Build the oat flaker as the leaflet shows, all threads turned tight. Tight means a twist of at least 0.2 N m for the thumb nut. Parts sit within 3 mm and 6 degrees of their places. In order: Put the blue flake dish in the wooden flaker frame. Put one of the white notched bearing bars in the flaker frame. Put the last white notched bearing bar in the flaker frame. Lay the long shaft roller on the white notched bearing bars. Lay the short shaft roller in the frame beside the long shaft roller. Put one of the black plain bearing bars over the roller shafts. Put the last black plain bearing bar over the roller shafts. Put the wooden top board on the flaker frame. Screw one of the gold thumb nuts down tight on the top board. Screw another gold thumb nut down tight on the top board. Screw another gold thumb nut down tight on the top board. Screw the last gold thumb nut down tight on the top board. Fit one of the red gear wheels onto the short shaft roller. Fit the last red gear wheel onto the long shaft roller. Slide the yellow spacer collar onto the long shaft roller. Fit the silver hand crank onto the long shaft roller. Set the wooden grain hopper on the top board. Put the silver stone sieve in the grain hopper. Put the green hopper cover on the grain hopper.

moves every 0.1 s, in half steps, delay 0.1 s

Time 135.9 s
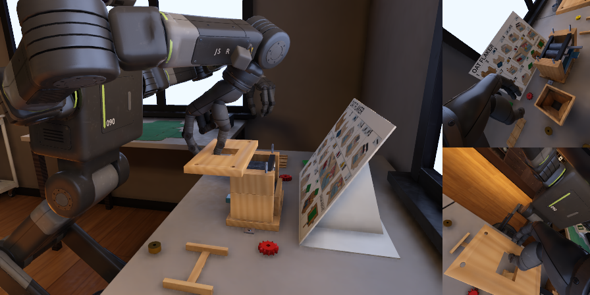C516 R494542390501600499404501526022t515530624i523566625m506567625r490542556l478542551e458496343 L529543487500600500432500573026t515474624i524433625m506433625r490460566l478461559e476509572

R555480604e565484589
R555494604e562498594
R552512601e558506596
R545530597499500497500
R536544581
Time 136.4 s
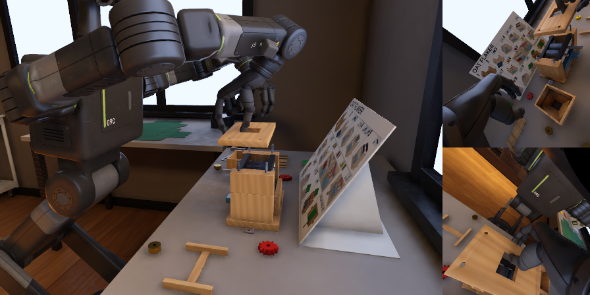C516 R508543418501600499404501526022t515530624i523566625m506567625r490542556l478542551e474496368 L529543487500600500432500573026t515474624i524433625m506433625r490460566l478461559e476509572

R524550560
R512544535
R504532515
R501514503
R498504499501500498500
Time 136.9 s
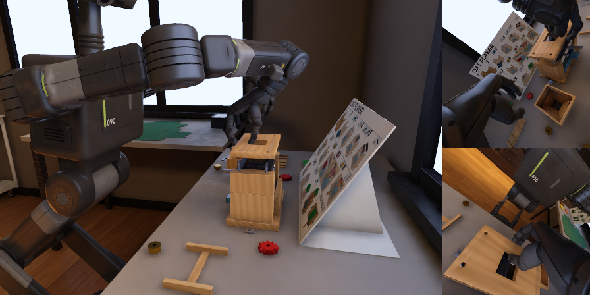C516 R512553427501600499404501526022t515530624i523566625m506567625r490542556l478542551e478502376 L529543487500600500432500573026t515474624i524433625m506433625r490460566l478461559e476509572

hold
hold
hold
R495502497500500500500e502494504
R495506497499500502500
R495508497
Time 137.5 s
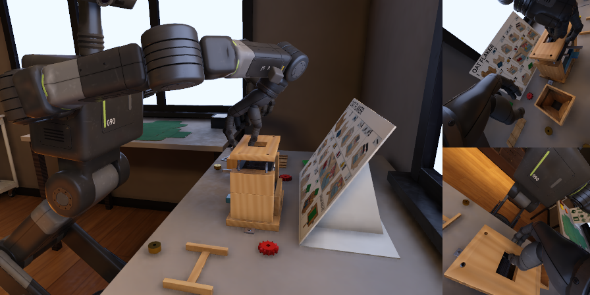C516 R512554427501600499404501526022t515530624i523566625m506567625r490542556l478542551e478502376 L529543487500600500432500573026t515474624i524433625m506433625r490460566l478461559e476509572

R496506499
R497508498
R498508499
hold
R498500499
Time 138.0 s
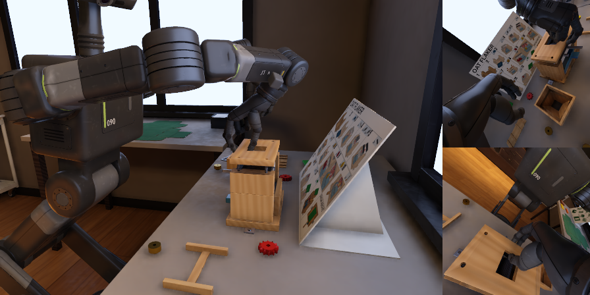C516 R512556427501600499404501526022t515530624i523566625m506567625r490542556l478542551e478503376 L529543487500600500432500573026t515474624i524433625m506433625r490460566l478461559e476509572

hold
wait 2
R496504499
R496510499
R497518498
R498520499
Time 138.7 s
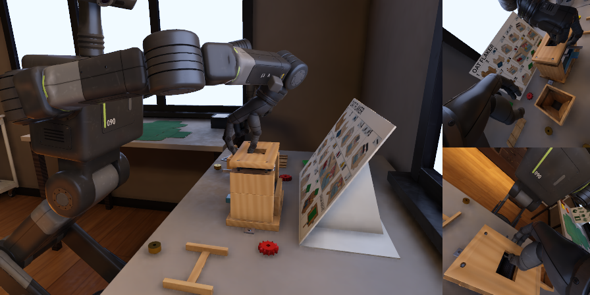C516 R512559427501600499404501526022t515530624i523566625m506567625r490542556l478542551e478505376 L529543487500600500432500573026t515474624i524433625m506433625r490460566l478461559e476509572

R498516499
R498508499
R497502498
hold
hold
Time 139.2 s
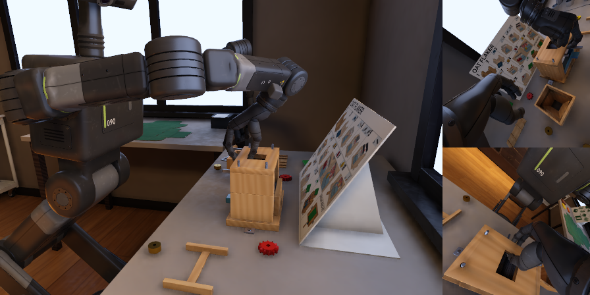C516 R512562427501600499404501526022t515530624i523566625m506567625r490542556l478542551e479506376 L529543487500600500432500573026t515474624i524433625m506433625r490460566l478461559e476509572

hold
Rt501513496i499493498m500494498
Rt500499500i500499500m500499500
R498500499500500500500i500501500m500501500
Rt500499500i500502500m500502500
Rt500499500i500503500m500503500
Rt500498500i500503500m500503500
Rt500492500i500507500m500507500r500500503l500499503
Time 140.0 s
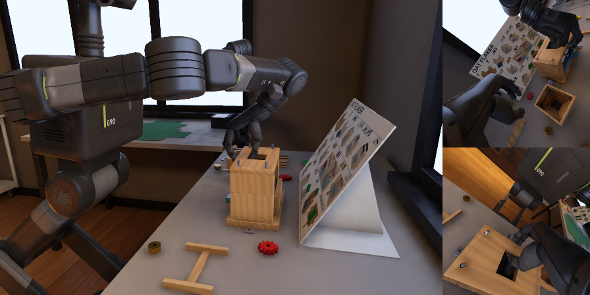C516 R512562427500600499404501526028t515527624i523569626m506569625r490542556l478542551e479507376 L529543487500600500432500573026t515474624i524433625m506433625r490460566l478461559e476509572

Ri500505500m500505500r500499504
Rm500503500r500497505l501498506
Rt500498500r500499506l500499504
R497490498l500500502
R497480498r500501503l500500502
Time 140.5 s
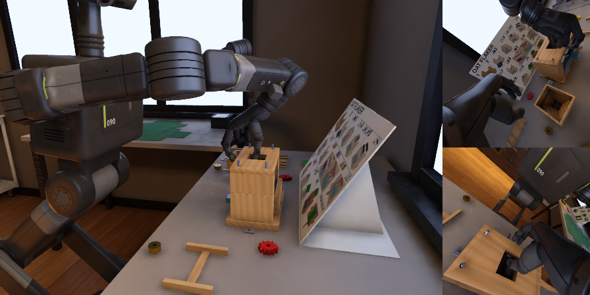C516 R512562427500600499404501526041t515519624i523574626m506575625r490540563l478540556e479506376 L529543487500600500432500573026t515474624i524433625m506433625r490460566l478461559e476509572

R494462491r500500502e497478498
R492442477500502500500e490468486
R484434453500506500500l500500502e478462461
R475436424500512500500e465464432
R466454398502518501500e453474409
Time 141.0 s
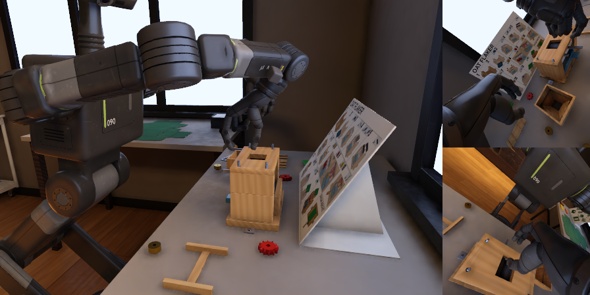C516 R510550420501600498404501529041t515519624i523574626m506575625r490540566l478539559e474499367 L529543487500600500432500573026t515474624i524433625m506433625r490460566l478461559e476509572

R460476385502522501500e439490395
R455500379500524500500e431506392
R450518383500522500500e429516399
R446528385500520500500e421518407
R442538387502520501500e415520415
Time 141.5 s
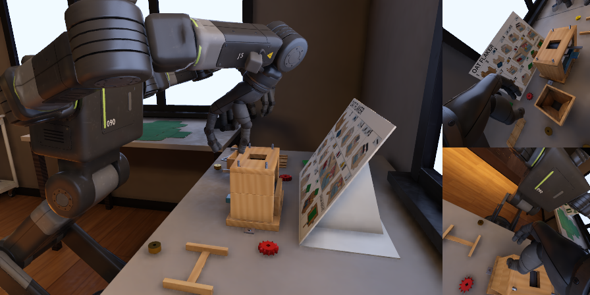C516 R499548391501600499412501547041t515519624i523574626m506575625r490540566l478540560e456500340 L529543487500600500432500573026t515474624i524433625m506433625r490460566l478461559e476509572

R440544393502518501500e413522425
R438550396500518500500
R437556398499518502500
R440560400500518500500
R439564402500516500500e416532459
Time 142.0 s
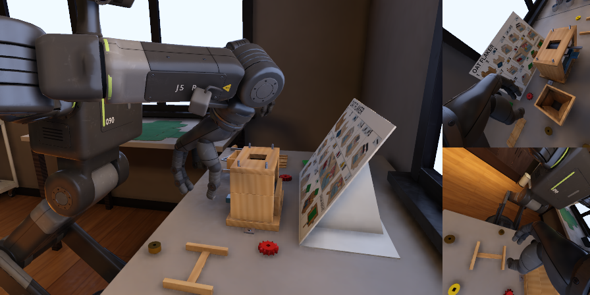C516 R484561363500600500421500561041t515519624i523574626m506575625r490540566l478540560e433508323 L529543487500600500432500573026t515474624i524433625m506433625r490460566l478461559e476508572

R441566406500516500500e422530468
R444566408500514500500e431526477
R451566413500510500500
R460560428500506500500
R472544449499504502500
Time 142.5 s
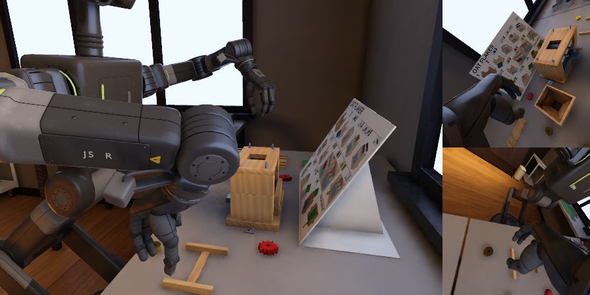C516 R470579339500600501429500570041t515519624i523574626m506575625r490540566l478540560e417515317 L529543487500600500432500573026t515474624i524433625m506433625r490460566l478461559e476509572

R484524470
hold
hold
hold
hold
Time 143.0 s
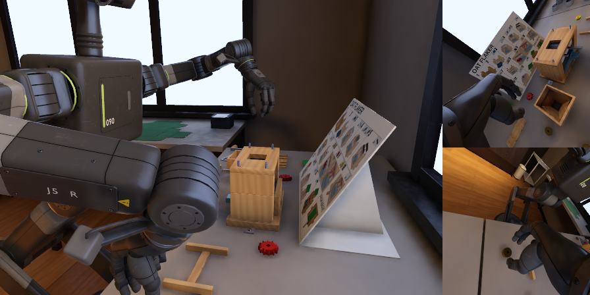C516 R468584334500600500430500571041t515519624i523574626m506575625r490540566l478540560e415516317 L529543487500600500432500573026t515474624i524433625m506433625r490460566l478461559e476509572

R499498502
R501498503
hold
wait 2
R499510502t500503500i500498500m500499500
R498526503t501507499i500496499m500497499r500500499l501500499
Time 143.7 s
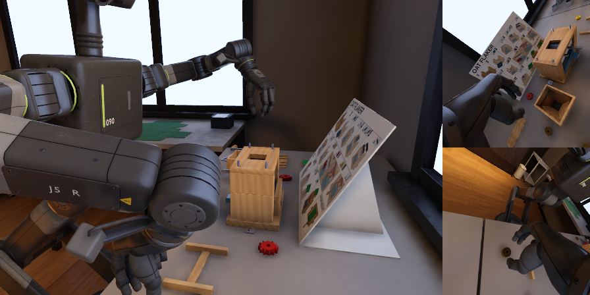C516 R468584334500600500429500571041t515519624i523574626m506575625r490540566l478540560e416516317 L529543487500600500432500573026t515474624i524433625m506433625r490460566l478461559e476509572

R499538502t500502500i500498500m500499500r500500501l501500500
R499544502t500499500i500501500
R500536500r500500501
R499524502i500501500
R499512502
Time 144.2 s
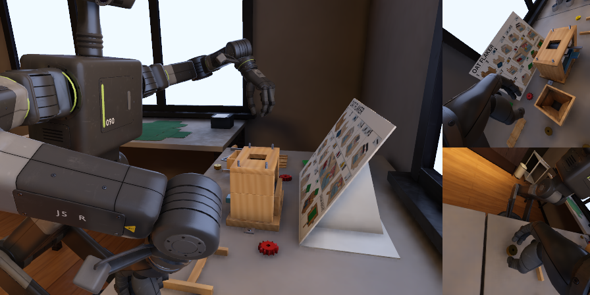C516 R468593334500600500429500571038t515521624i523573625m506573625r490540566l479540559e418519318 L529543486500600500432500573026t515474624i524433625m506433625r490460566l478461559e476509572

hold
hold
hold
Rt500505500i500495500m500496500
hold
Ri500495500m500495500
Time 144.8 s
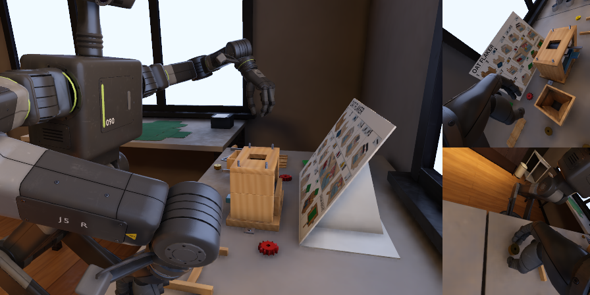C516 R468595334500600500429500571031t515524624i524570625m506570625r490540566l479540559e418520318 L529543487500600500432500573026t515474624i524433625m506433625r490460566l478461559e476509572

Rt500504500i500495500m500495500
Rt500504500i500495500
Ri500495500m500495500
Rt500504500i500495500m500495500
Rt500499500i500500499
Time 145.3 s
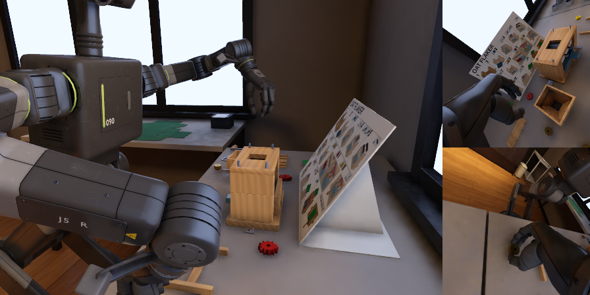C516 R468595334500600500429500571022t515528625i524564626m506564625r490540566l479540559e418520318 L529543487500600500432500573026t515474624i524433625m506433625r490460566l478461559e476509572

Ri500501500m500495500
Rt501507498i499496499m500498499r500500499
Rt501515496i499492498m500496498r500500497l500500497
Rt501513497i499493498m500498498
R499492502t501512497m500496498r500500497
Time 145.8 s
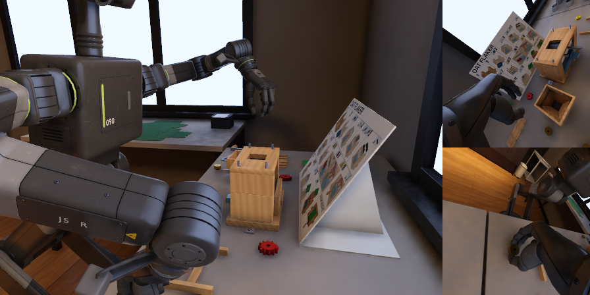C516 R468595334500600500429500571019t515529624i524563625m506562625r490540564l479540557e418520318 L529543487500600500432500573026t515474624i524433625m506433625r490460566l478461559e476509572

R499484502t501512497i499493498r500500497l501500498
R505468506r500500497l501501498
R513452516500498500500r500500497l501501498e502480501
R527436535500494500500t502513497m499495498r500500497l500500498e521474505
R543428554500490500500t502515496i499492498m499494498l500500498e539472510
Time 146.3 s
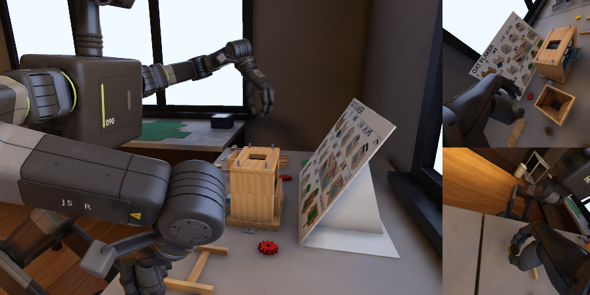C516 R471586338500600500428500570019t514529624i524563625m506562625r490540560l479540554e419516318 L529543486500600500432500573026t515474624i524433625m506433625r490460566l478461559e476509572

R559426570500486500500t503516495i499491497m499493497r500501497l500500498e562474519
R566430577500482500500t503517495i499490497m500493497l500501498e578472527
R570434585500478500500i498490497e589470537
R572438586500476500500r499501499l500501499
R572440586500474500500
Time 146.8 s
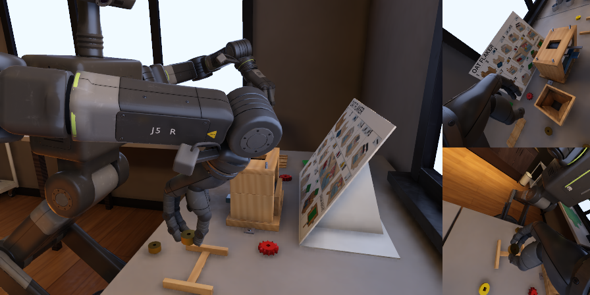C516 R488568358500600500418500557018t515530624i524563625m506562625r490541557l479541552e439509326 L529543487500600500432500573026t515474624i524433625m506433625r490460566l478461559e476509572

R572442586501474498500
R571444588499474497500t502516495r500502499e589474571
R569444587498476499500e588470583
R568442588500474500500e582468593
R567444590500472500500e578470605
